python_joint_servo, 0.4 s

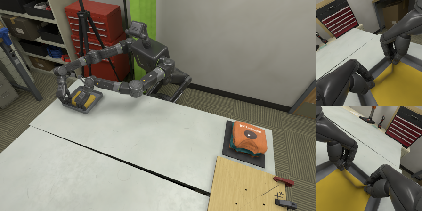R joints 103 17 -67 32 94 -68 -22, 763 -145 43, -14 17 -98, 81 59 -2, 0, tips 16 39 125, 23 53 126, 2 50 126, -13 47 121, -28 49 109. L joints 104 5 -81 61 54 -71 72, 722 -48 42, 1 -21 -98, -99 -15 2, 0, tips 16 -36 125, 21 -51 126, 5 -51 126, -12 -47 122, -27 -49 109. Torso joints 103. Base. Camera 989 974 1026, -50 -47 -73, -71 71 2
right.servo_j([1.798, 0.291, -1.170, 0.557, 1.645, -1.195, -0.387])
right.gripper.move(0.000)
right.move_thumb(0.016, 0.039, 0.125)
right.move_index(0.023, 0.053, 0.126)
right.move_middle(0.002, 0.050, 0.126)
right.move_ring(-0.013, 0.047, 0.121)
right.move_little(-0.028, 0.049, 0.109)
left.servo_j([1.816, 0.083, -1.405, 1.064, 0.938, -1.244, 1.253])
left.gripper.move(0.000)
left.move_thumb(0.016, -0.036, 0.125)
left.move_index(0.021, -0.051, 0.126)
left.move_middle(0.005, -0.051, 0.126)
left.move_ring(-0.012, -0.047, 0.122)
left.move_little(-0.027, -0.049, 0.109)
torso.move(0.103)
base.move(0.000, 0.000, 0.000)

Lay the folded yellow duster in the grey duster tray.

right.servo_j([1.801, 0.288, -1.167, 0.552, 1.643, -1.188, -0.392])
right.move_thumb(0.017, 0.059, 0.116)
right.move_index(0.021, 0.044, 0.122)
right.move_middle(0.004, 0.050, 0.124)
right.move_ring(-0.013, 0.054, 0.122)
right.move_little(-0.029, 0.055, 0.110)
left.servo_j([1.819, 0.088, -1.406, 1.070, 0.929, -1.240, 1.255])
left.gripper.move(0.001)
left.move_thumb(0.017, -0.056, 0.116)
left.move_index(0.020, -0.042, 0.122)
left.move_middle(0.004, -0.050, 0.123)
left.move_ring(-0.013, -0.055, 0.123)
left.move_little(-0.029, -0.056, 0.110)
